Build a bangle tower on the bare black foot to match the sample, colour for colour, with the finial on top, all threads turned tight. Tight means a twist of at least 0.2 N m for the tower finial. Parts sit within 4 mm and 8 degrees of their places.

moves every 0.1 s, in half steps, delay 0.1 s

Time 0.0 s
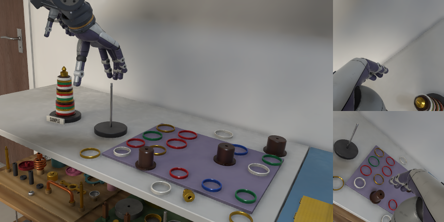C518 R458545438500600500553500585096t515488623i521606624m504606625r487607622l472604602e413438372 L400533554500600499447499415096t515512623i521394624m504394625r487393622l472396602e309503558

hold
B500498501
B500492504
B500483508
B500474513
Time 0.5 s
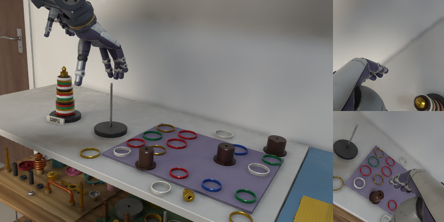C518 R460545439500600500552500585096t515488623i521606624m504606625r487607622l472604602e416437372 L400533553500600499448500414096t515512623i521394624m504394625r487393622l472396602e311503557

B500465517
B499458520
B498451523
B497445527
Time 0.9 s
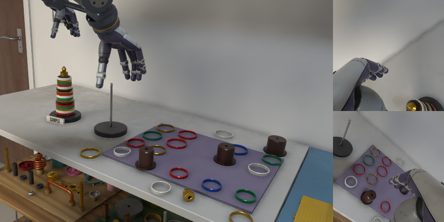C518 R475545437500600500547500588096t515488623i521606624m504606625r487607622l472604602e434437368 L409533548500600499453499412096t515512623i521394624m504394625r487393622l472396602e318503547

B496440530
B494436531
B492433533
B491431534
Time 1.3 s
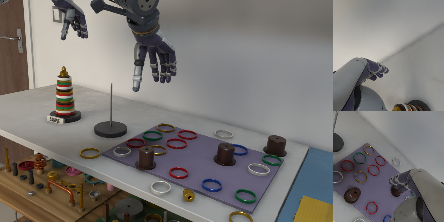C518 R496545436500600500539500592096t515488623i521606624m504606625r487607622l472604602e462437363 L420533540500600499462499408096t515512623i521394624m504394625r487393622l472396602e330503530

B489430534
B486429534
B485431534
B484434534
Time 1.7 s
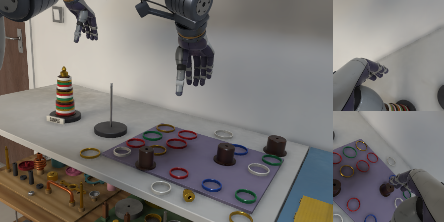C518 R516545434500600500530500595096t515488623i521606624m504606625r487607622l472604602e485437359 L431533531500600499470499405096t515512623i521394624m504394625r487393622l472396602e340503516

B483439532
B483443529
B484448526
B484454524
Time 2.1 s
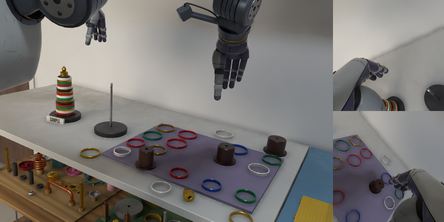C518 R535545432500600500521500598096t515488623i521606624m504606625r487607622l472604602e511437355 L441533521500600500479500402096t515512623i521394624m504394625r487393622l472396602e353503497

B485461521
B488468517
B490476512
B493484508
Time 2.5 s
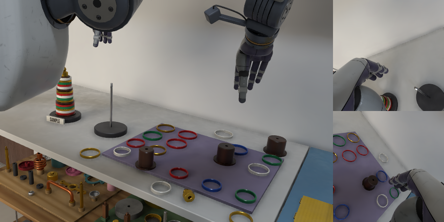C518 R547545430500600500515500599096t515488623i521606624m504606625r487607622l472604602e531438352 L448533513500600500485500401096t515512623i521394624m504394625r487393622l472396602e362503482

B497492504
hold
hold
hold
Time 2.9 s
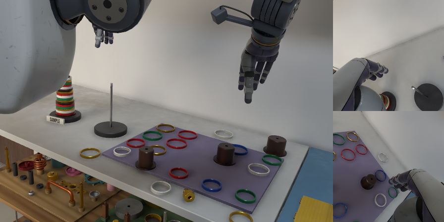C518 R548545430500600500514500599096t515488623i521606624m504606625r487607622l472604602e533438352 L448533512500600499486499401096t515512623i521394624m504394625r487393622l472396602e363503480

hold
hold
hold
Ri499500500m500491500r500498500
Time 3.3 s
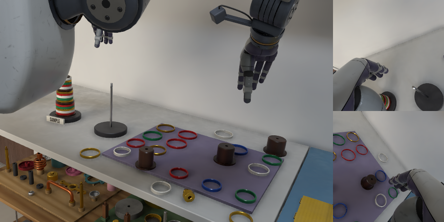C518 R548545430500600500514500599096t515488623i521606624m504606625r487607622l472604602e533438352 L449533512500600499486500401096t515512623i521394624m504394625r487393622l472396602e363503480

Ri497500500m500470494r500475500l501490505
Ri495500500m501448474r501445484l504460505
Ri495500500m502450454r502442458l507438483
Rm502471458r502463446l506449456
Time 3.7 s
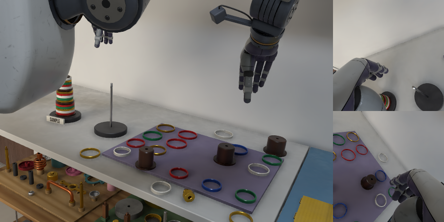C518 R548545430500600500514500599080t515488623i517605624m505561609r488563614l475576610e533438352 L448533512500600499486499401096t515512623i521394624m504394625r487393622l472396602e363503480

Rr501488463l503477457
Rr501499486l500498475
Rm500500498r500501497l500501494
Rm500500499r500500499l501500498
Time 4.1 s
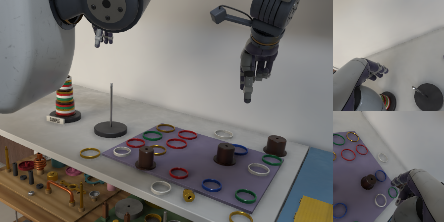C518 R548545430500600500514500599071t515488623i515605624m506544575r490540567l478539562e533438352 L448533512500600499486499401096t515512623i521394624m504394625r487393622l472396602e363503480

Rr500500499l501500498
Rt500507502i500488502 L496500502
Rt500512501i500483498 L481500512
Ri500485496 L462500525
Rt500510499i500487486 L436500541
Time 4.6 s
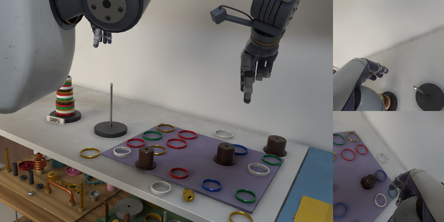C518 R548545430500600500514500599052t515499625i515588622m506544575r490540566l479539560e533438352 L445533514500600500486500401096t515512623i521394624m504394625r487393622l472396602e360503480

Rt500509494i500495493 L417500551
Rt500512487i500496492 L407500556
Rt501513489i500498500l500500499 L409500556e425500483
Rt501516499i502486494m500500497r500500498l500500498 L417500553e437496484
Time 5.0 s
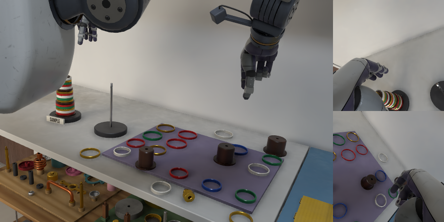C518 R548545430500600500514500599036t516511616i515581613m506544575r490540566l479539560e533438351 L431533523500600499486499401096t515512623i521394624m504394625r487393622l472396602e350504479

Rt500500499i501499496m500500499r500500499l500500499 L428500546
Rt499499497i500501500 L447500533
Rt499494494i499506500m500500502r500500501 L464498523
Rm500500501 L483500513
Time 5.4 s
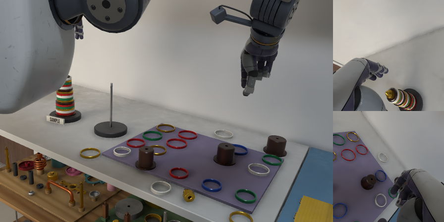C518 R548545430500600500514500599030t515516611i516578611m506544574r490540565l479539559e533438351 L417533532500600499486499401096t515512623i521394624m504394625r487393622l472396602e339504475

Rt500499497i500501498
Rt500500498
hold
Rt503499500i501499501m500498500r500498500l501499501
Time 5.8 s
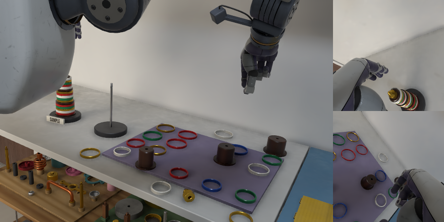C518 R548545430500600500514500599031t515515608i516579609m506544574r490540566l479539559e533438351 L416533533500600500486500401096t515512623i521394624m504394625r487393622l472396602e338504475

Rt515498500i505493504m500498504r500499506l501500506
Rm499503510r499502509l501502508
Rt514499499i503493504m499504510r499502510l498501508
Rt514500498i501494503m499505510r498503510l498502508
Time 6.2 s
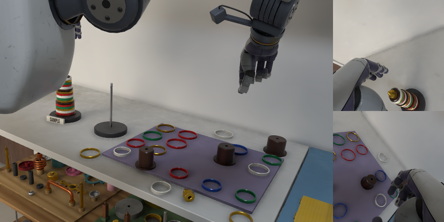C518 R548545430500600500514500599030t531513608i520572613m505545583r489540575l479539567e533438351 L416533533500600500486500401096t515512623i521394624m504394625r487393622l472396602e338504475

Rt514500497i501497503m500506510r499504510l498503508
Rt513500496i500501503m500507510r500505510l499504508
Rt510500497i500503503m500508509r500506510l499505508
Ri500504503m500509509r500507509l500506508
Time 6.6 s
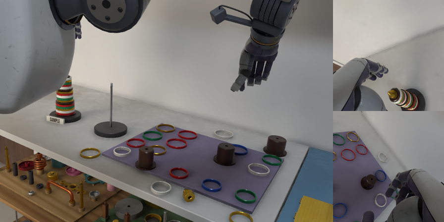C518 R548545430500600500514500599033t548513604i521571618m505553596r488546588l476543578e533438352 L416533532500600500486500401096t515512623i521394624m504394625r487393622l472396602e338504475

Ri500504503m500510509r500508509l500507507
Ri500504503m500511508r500509509l500508507
Ri500504503m499512507r500510508l500508507
Ri500505502m499512506r500511507l499509506
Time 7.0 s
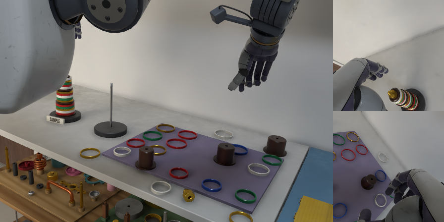C518 R548545430500600500514500599043t550513604i521577622m505566606r488557600l477553587e533438351 L416533533500600500486500401096t515512623i521394624m504394625r487393622l472396602e338504475

Ri500506502m500513506r500512507l499510505
Ri500506502m500514505r499513506l499510505
R502500504i500505502m500515504r499513505l499511504
R503500510504498500500i500505501m500515503r499514504l499511503
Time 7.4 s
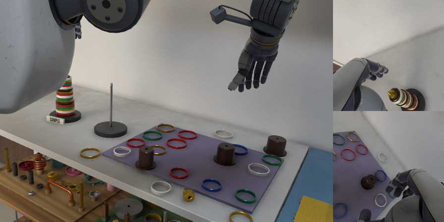C518 R548545430500600500514500599054t550513604i521584624m505581613r488571607l475564594e533438351 L416533533500600500486500401096t515512623i521394624m504394625r487393622l472396602e338504475

R506500523508496499500i500505501m500514502r499515503l499512502
R509502535512496497500m500511502r499514502l499509502
R514502545514496497500m500508502r500511502l499506502
R517502556518496498500m500507502r500508502l499504502
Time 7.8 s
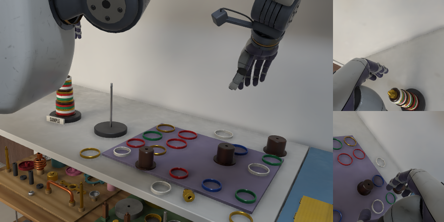C518 R550545437501600507512493599066t550513604i521589625m505600617r487591612l474578597e537441352 L416533532500600500486500401096t515512623i521394624m504394625r487393622l472396602e338504475

R522500568522494496500m500506502r500506502l499504502
R525502577525496494500m500506502r500505502l500504502e549554514
R531504581525498492500m500506501r500505502l500504502e553562519
R537506586525502490500m500506501r500505501l500504501e552570521
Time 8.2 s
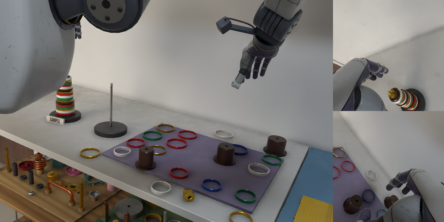C518 R555546451504597522509477597070t550513604i521589626m504608619r487598614l473583600e546451355 L416533532500600500486500401096t515512623i521394624m504394625r487393622l472396602e338504475

R540508590525506488500m500506501r500506501l499505501e554580523
R542512590523510490500m500505501r500506501l499505501e552590525
R545518586521512490500m500505501r499505501l499504501e550600528
R549524585517514489500m500506500r499505501l500504501e543604532
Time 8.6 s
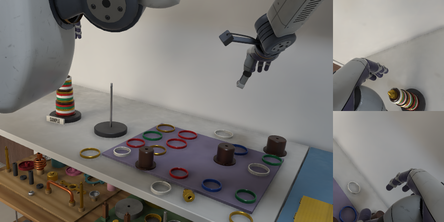C518 R563548469512592536512462592074t550513604i521589626m504615621r487606616l472590601e556468360 L416533533500600500486500401096t515512623i521394624m504394625r487393622l472396602e338504475

R551528583513516489500m500506500r499505500l500505500e537610535
R551528583509518491500m500506500r500506500l499505500e531614539
R553522583505516490500m500506499r500506500l499505500e522616542
R559510583505514490500m500506499r500505500l499504500e514618547
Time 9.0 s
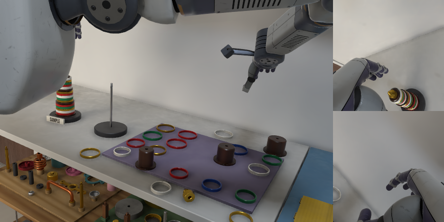C518 R572552484520589540519456588078t550513604i521589626m504623621r486612616l471595602e562484366 L416533533500600500486500401096t515512623i521394624m504394625r487393622l472396602e338504475

R567500582507514491500m500506499r500506499l499505499
R576488577509514491500m500505499r500506499l499505499e496612550
R583484565509514493500m500504499r500506498l499505499e488606549
R590488552508514497500r499506498l499504499e481602553
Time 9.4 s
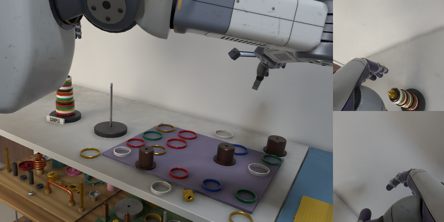C518 R588552500529586542525451584082t550513604i521589626m504631619r486621615l470603601e562511378 L416533533500600500486500401096t515512623i521394624m504394625r487393622l472396602e338504475

R593500536506514499500r499506498l499504499e475596552
R590518522504514502500l499504499e467594551
R582540509503512506500r500502499l499504498e464588549
R566562500501510510500l499505498e460582547
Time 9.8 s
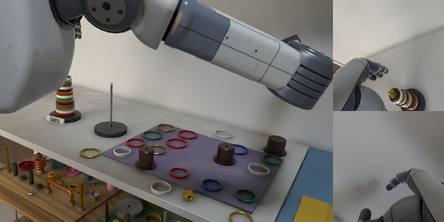C518 R605555505530586541533450580082t550513604i521589626m504632619r485627613l469608599e557529388 L416533533500600500486500401096t515512623i521394624m504394625r487393622l472396602e338504475

R553578493499510512500l499505497e458574544
R537588489497508514500l499505497e456566542
R521596488497506516500e456558538
R507598489497502516500e459550535
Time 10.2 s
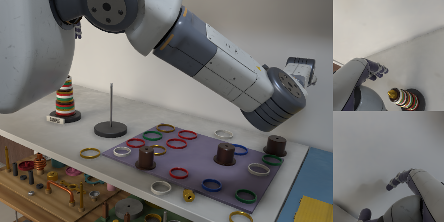C518 R612570504524589539541454579082t550513604i521589626m504632619r485627612l468612597e551540394 L416533533500600500486500401096t515512623i521394624m504394625r487393622l472396602e338504475

R495596490497502516500e461542529
R489588493499500514500e466536525
R482578494499500512500e470530521
R482564494497500510500e474522518
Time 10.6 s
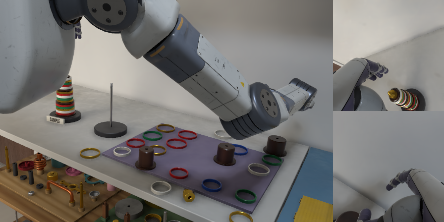C518 R610590502514592538547460579082t550513604i521589626m504632619r485627612l467614595e542550401 L416533533500600500486500401096t515512623i521394624m504394625r487393622l472396602e338504475

R484548497497500508500e481516512
R488534497e487510509
R494516499500500502500e494506503
hold
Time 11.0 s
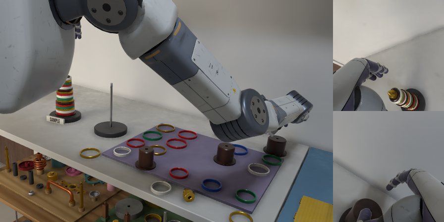C518 R607597501510592537548463580082t550513604i521589626m504632619r485627612l467614595e539552403 L416533533500600500486500401096t515512623i521394624m504394625r487393622l472396602e338504475

R500500500
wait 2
R500516500l500501499
R500532498
R498548498
